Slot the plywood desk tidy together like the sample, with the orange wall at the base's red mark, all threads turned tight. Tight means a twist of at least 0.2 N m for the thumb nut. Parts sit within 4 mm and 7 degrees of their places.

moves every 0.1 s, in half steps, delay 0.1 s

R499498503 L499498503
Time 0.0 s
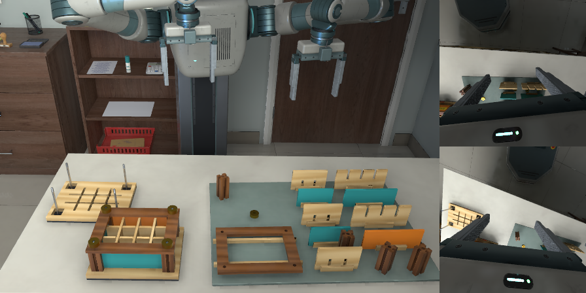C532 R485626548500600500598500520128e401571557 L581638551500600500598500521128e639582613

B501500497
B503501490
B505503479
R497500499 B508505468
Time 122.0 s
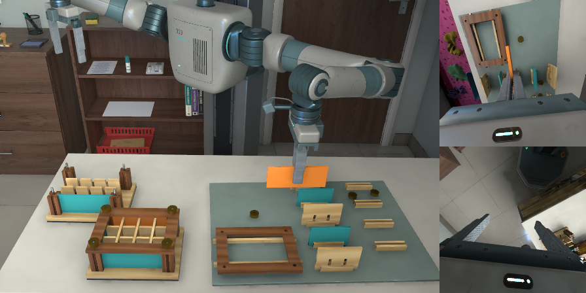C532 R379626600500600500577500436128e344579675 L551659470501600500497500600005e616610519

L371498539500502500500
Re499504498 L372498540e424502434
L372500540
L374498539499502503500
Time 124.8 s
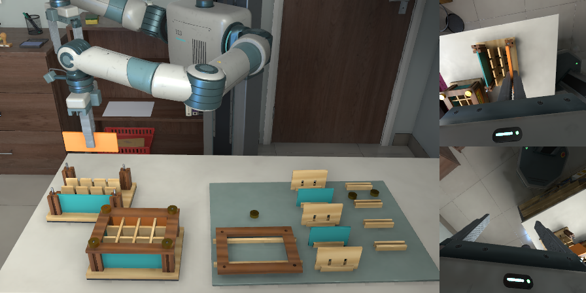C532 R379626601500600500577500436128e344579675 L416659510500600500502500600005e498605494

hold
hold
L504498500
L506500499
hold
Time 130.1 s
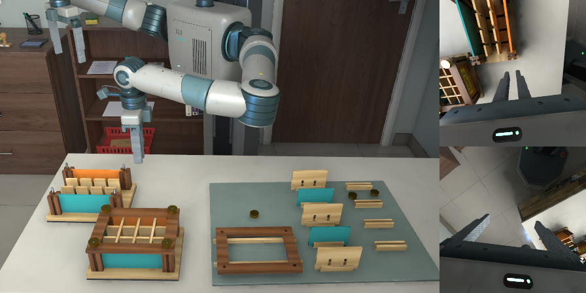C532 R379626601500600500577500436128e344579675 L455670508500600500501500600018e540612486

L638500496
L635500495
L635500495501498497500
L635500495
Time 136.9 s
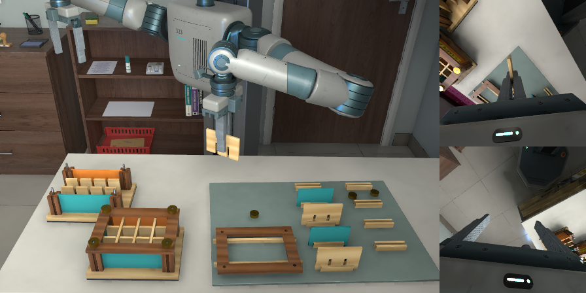C532 R379626600500600500577500436128e344579675 L501656501501600500561499579005e585612497

L365500493501542502500e364494447
Re501498497 L367500492498542501500e369476458
L367498492498542501500e367476466
L368500494498542501500e369482474
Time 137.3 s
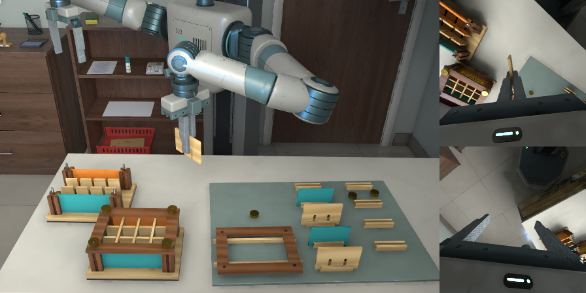C532 R379626600500600500577500436128e344578675 L477657500501600500579499561005e561610488

L367498492499540503500e370474483
L367498492499540503500e373470491
L367498492499540503500
L367498492499540503500
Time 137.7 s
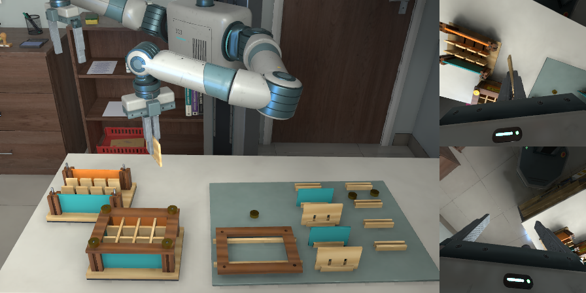C532 R379626601500600500577500436128e344579675 L456657498501600501591498542005e538605486

L367498492499540503500
L365500491498538501500
L368502491498536501500
L368500491498534501500
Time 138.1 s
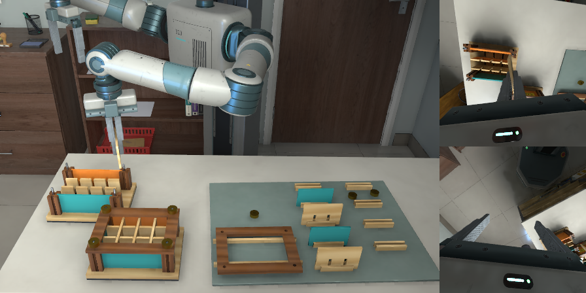C532 R379626600500600500577500436128e344579675 L432657497502600501598498519005e514605489

L371500492498532504500
L378500492498528504500
L403500491498522504500
L433498494499514503500
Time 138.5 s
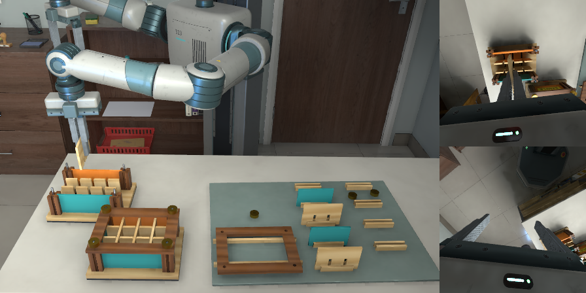C532 R379626601500600500577500436128e344579675 L408657496501600500600499500005e493604496

L466498495
hold
hold
hold
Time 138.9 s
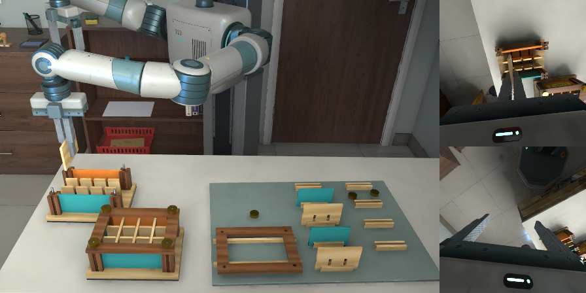C532 R379626601500600500577500436128e344579675 L405657495500600500600500499005e489604498

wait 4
L504498500
hold
L504498500
hold
hold
L503512501498502501500
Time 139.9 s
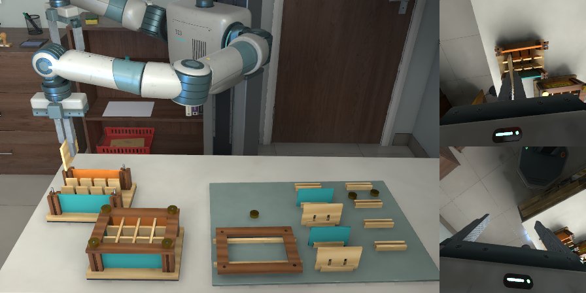C532 R379626601500600500577500436128e344579675 L405657495500600500600500499005e489604498

L503528501
L503552501
L504568500
L504580500
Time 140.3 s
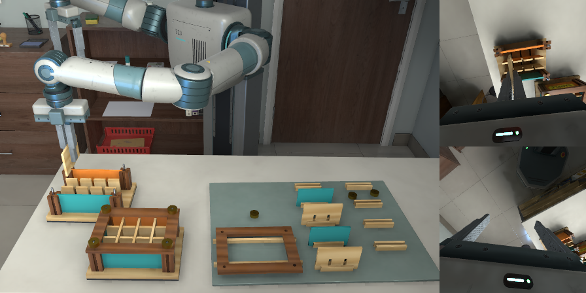C532 R379626601500600500577500436128e344579675 L405667495500600499600500498005e490608497

L503584501
L503582501
L503578501
L503562501
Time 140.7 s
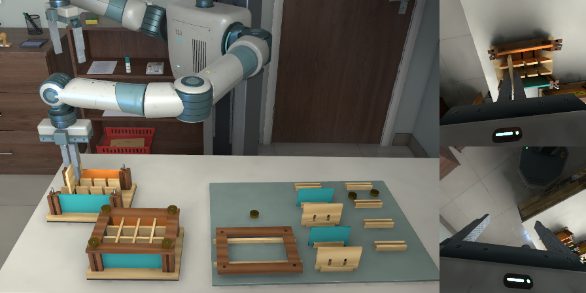C532 R379626601500600500577500436128e344579675 L405680495500600499600500498005e491616497

L503550501
L504546500
L503546501
L503538501
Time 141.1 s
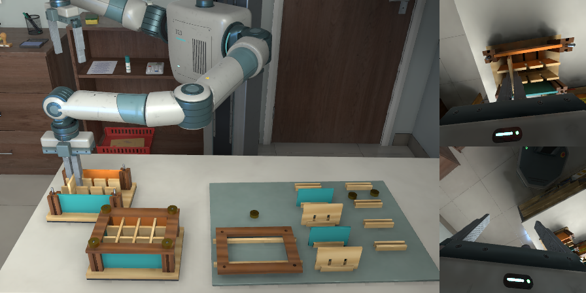C532 R379626601500600500577500436128e344579675 L405688495500600499600500498005e491621497

L504526500
L504516500
L504512500
hold
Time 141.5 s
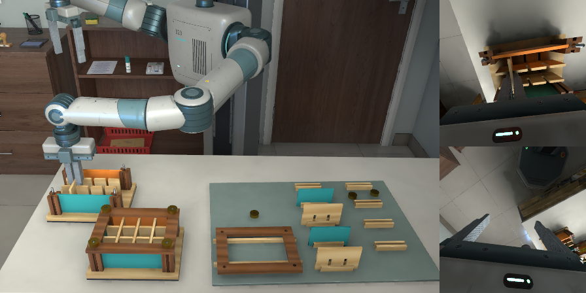C532 R379626601500600500577500436128e344579675 L405691495500600499600500498005e491623497

hold
L504500500
L504494500
hold
hold
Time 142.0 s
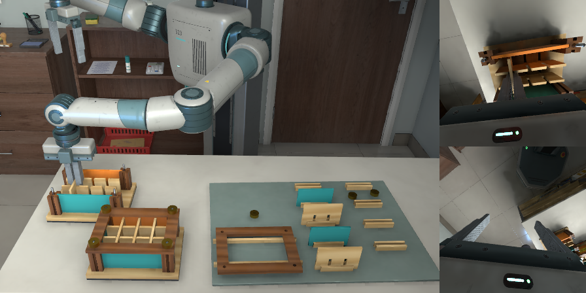C532 R379626601500600500577500436128e344579675 L405691495500600499600500498005e491622497

L503498498
L504500500
L504504500
L504508500
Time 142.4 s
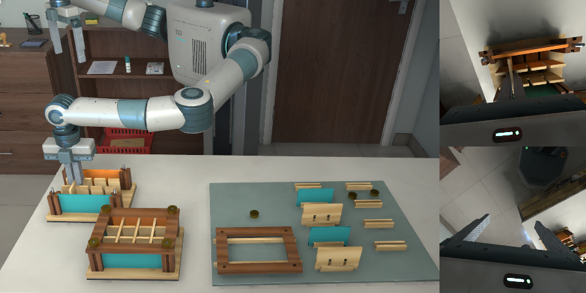C532 R379626601500600500577500436128e344579675 L405691495500600499600500498005e491623497

hold
hold
hold
hold
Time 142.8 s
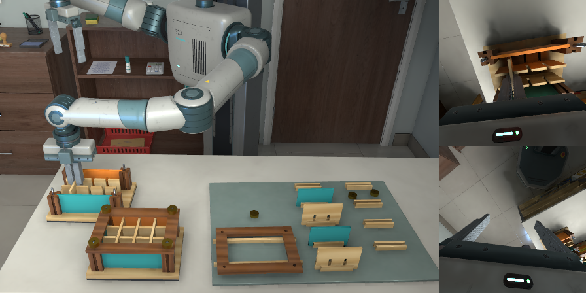C532 R379626601500600500577500436128e344579675 L405692495500600499600500498005e491623497

hold
L503506501
L503510501
L504514500
L504516500
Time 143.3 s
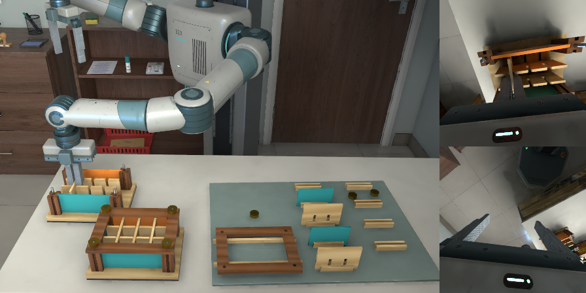C532 R379626601500600500577500436128e344579675 L405693495500600499600500498005e491623497

L504516500
hold
hold
hold
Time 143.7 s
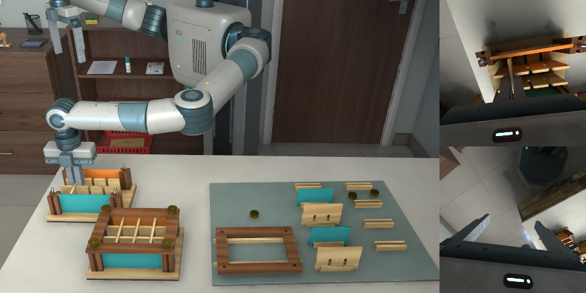C532 R379626601500600500577500436128e344579675 L405694495500600499600500498005e491624497

hold
L503498501
hold
hold
hold
L503498501500500500513
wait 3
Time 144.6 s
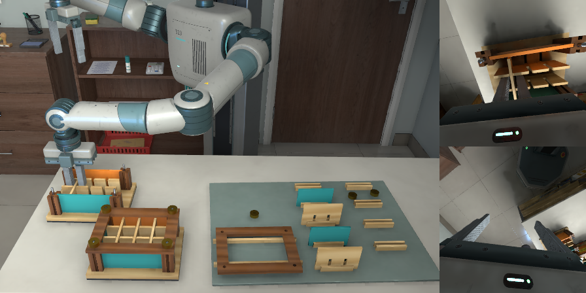C532 R379626601500600500577500436128e344579675 L405694495500600499600500498018e491624497

L503494501
L503474501
L503448501
L503412501
L511392498
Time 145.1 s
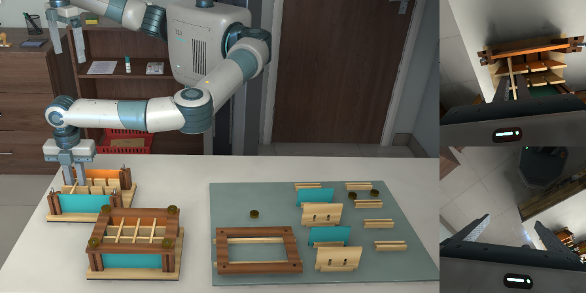C532 R379626601500600500577500436128e344579675 L405689495500600499600500498018e491620497

L542396496500496500500
L576418491500492500500
L608450488500486500500
L623474483500480500508
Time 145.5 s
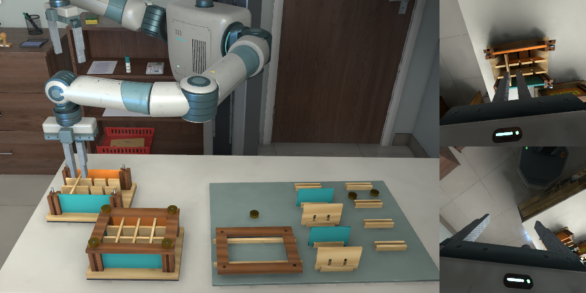C532 R379626601501600500577500436128e344579675 L413672494500600499600500501018e501612492

L631490484502472499500
L632496485502468499500
L632500485502466499500
L632500485502464499500
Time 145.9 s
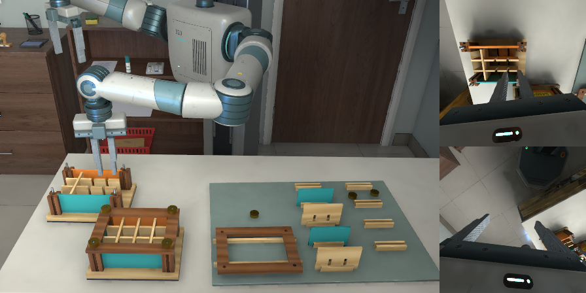C532 R379626601500600500577500436128e344579675 L438670490499600499598501520026e523613487

L633500484502462499500
L633500484502460499500
L632500485502460499500
L632498485502460499500
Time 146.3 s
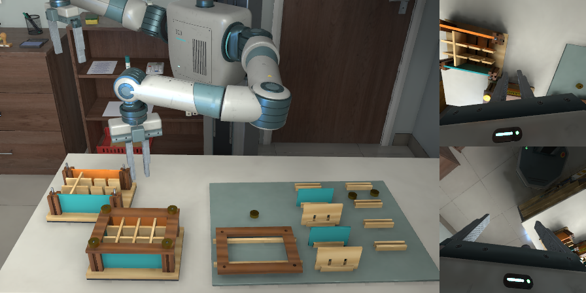C532 R379626601500600500577500436128e344579675 L459670487499600499592501540026e547614486

L630498486502458499500
L632498485501458497500
L630498486501458497500e619494530
L629498485502460499500e617492539
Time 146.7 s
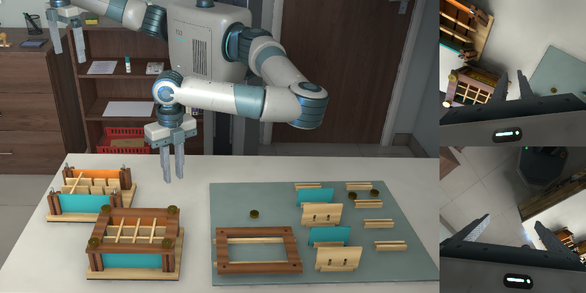C532 R379626600500600500577500436128e344579675 L482670485500600499579500562026e569614490

L629498485500460500500
L630498486500460500500
L630500486500460500500
L630498486502460499500
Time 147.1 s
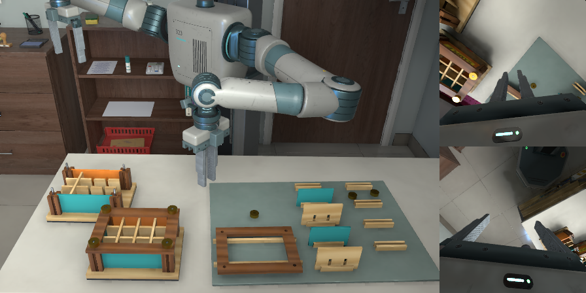C532 R379626600500600500577500436128e344579675 L508670481500600499558501581026e591613500

L630498486501462497500
L630498486501464497500
L629500485499466498500
L629502485500468500500
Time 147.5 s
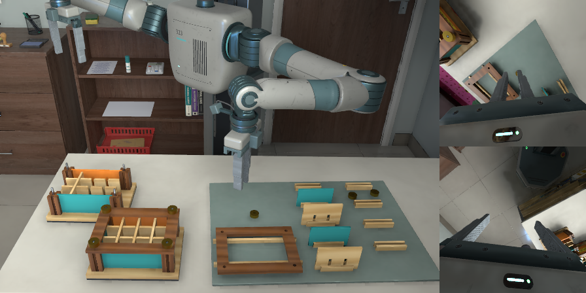C532 R379626600500600500577500436128e344579675 L531671478500600500538500592026e608612512

L629504485500470500500
L630506486500470500500
L630508486499470498500
L627510486499468498500e556496569
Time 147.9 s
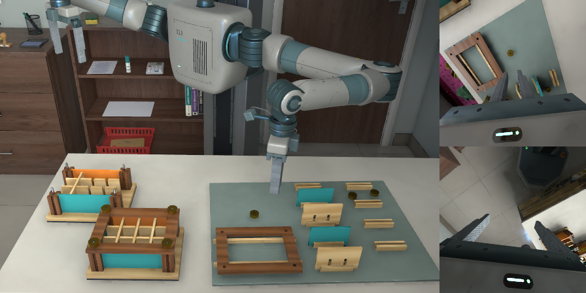C532 R379626600500600500577500436128e344579675 L551672476500600500522500597026e622611526

L623512486499466498500e548502564
L615514489499466498500e536500555
L592512493499474498500
L565508495499484498500
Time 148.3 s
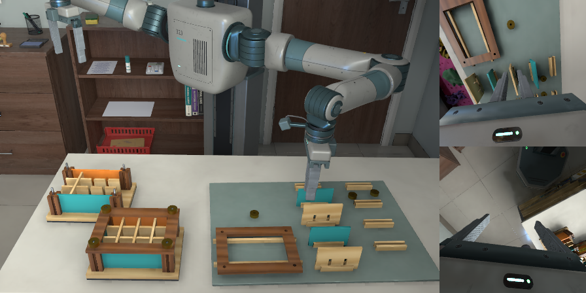C532 R379626600500600500577500436128e344579675 L573674473500600500502500600026e630611537

L534504498500492500500
hold
hold
hold
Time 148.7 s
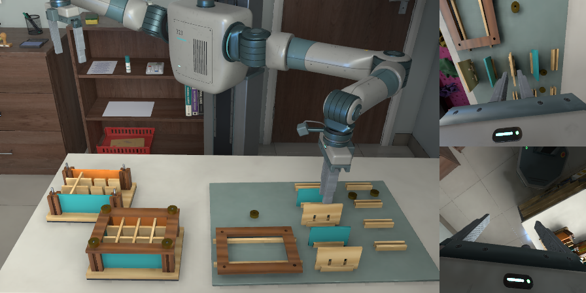C532 R379626600500600500577500436128e344579675 L579676472500600500497500600026e631610539

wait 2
L498496504
hold
L498496504
hold
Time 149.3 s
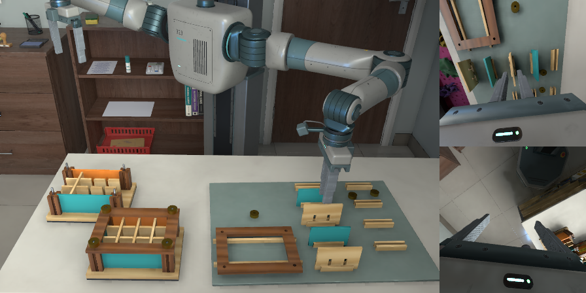C532 R379626600500600500577500436128e344579675 L579675472500600500497500600026e631610539

hold
L499520503
L499544503
L499566503
L499572503
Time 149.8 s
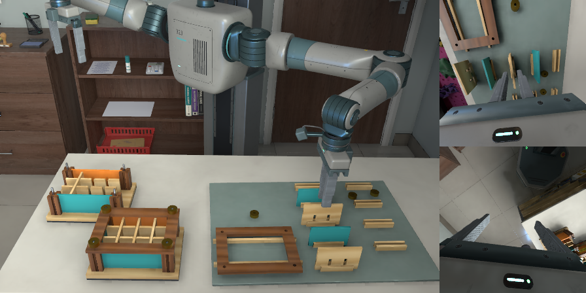C532 R379626600500600500577500436128e344579675 L578682472500600501497499600026e631610539

L501570502
L499560503
L499538503
hold
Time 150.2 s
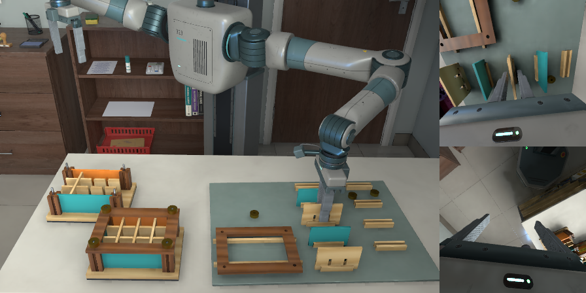C532 R379626600500600500577500436128e344579675 L578693472500600501497499600026e630610538

hold
L501496502497500499474
hold
hold
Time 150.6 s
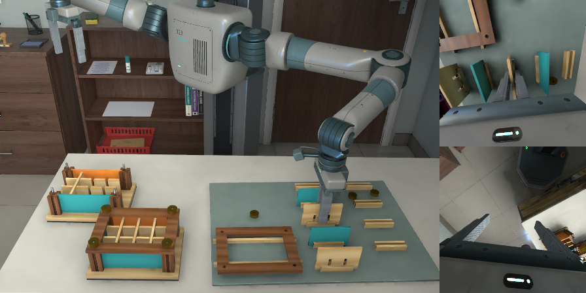C532 R379626600500600500577500436128e344579675 L579694472500600499497501600005e630610538

L499498503
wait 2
L499472503e499506498
L497442502e501506502
L490406503e501506502
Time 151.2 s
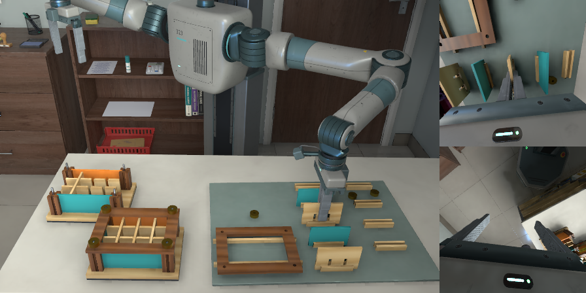C532 R379626600500600500577500436128e344579675 L578688472500600499497501600005e631610539

L482386504
L462378507
L441384510502502499500
L417402513502510499500
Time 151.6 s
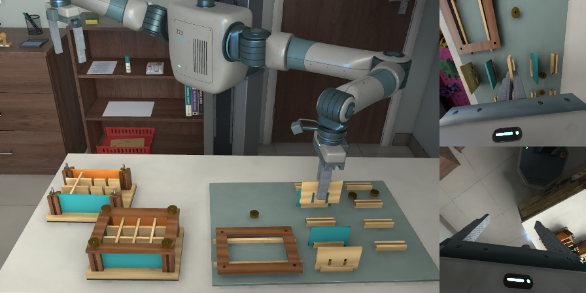C532 R379626600500600500577500436128e344579675 L571668473500600499498501600005e629610536

L397420516502520499500
L384440517500530500500
L376456519501534502500
L372472520501536502500
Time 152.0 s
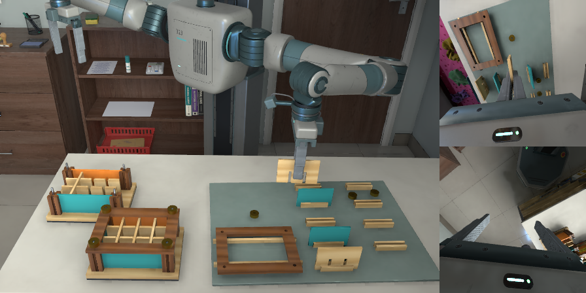C532 R379626600500600500577500436128e344579675 L550657476501600500515500599005e620610524

L368484522501538502500
L367492520500538500500
L368496522500540500500
L367498520500542500500e403498426
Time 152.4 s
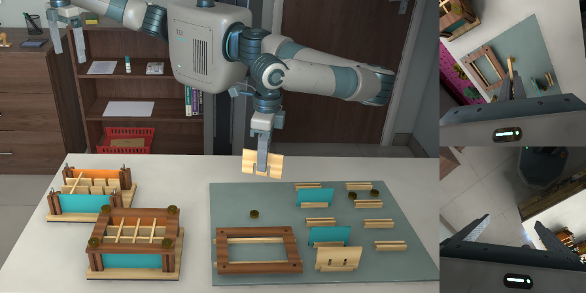C532 R379626600500600500577500436128e344579675 L527656479501600500538500592005e605611510

L367498520501544502500e399492430
L367498520501544502500e394492434
L370498521499544503500
L370498521498544501500
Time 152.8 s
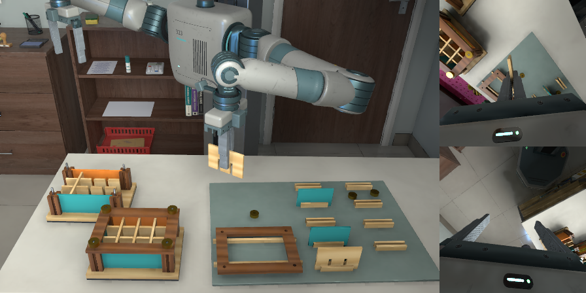C532 R379626600500600500577500436128e344579675 L506656482501600500559500581005e587610497

L370500521498544501500
L367500520500544500500
L369500519500544500500
L369498519501544502500
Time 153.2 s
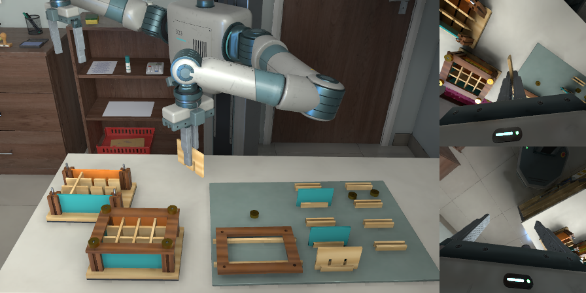C532 R379626600500600500577500436128e344579675 L480657486501600500581499559005e564610489

L370498521499544503500e374486478
L370498521499544503500e377470486
L370498521498542501500e374470493
L370498521498540501500
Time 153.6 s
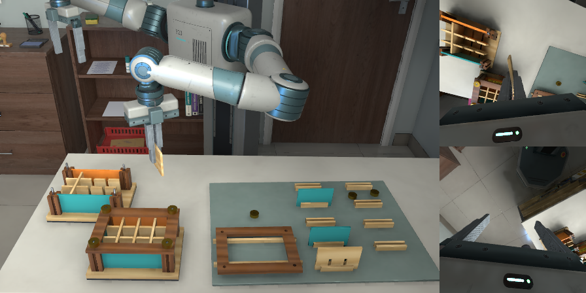C532 R379626600500600500577500436128e344579675 L459657489501600500592499538005e542606486

L367500520499540503500
L369500519499538503500
L370500518498536501500
L373500519498534501500
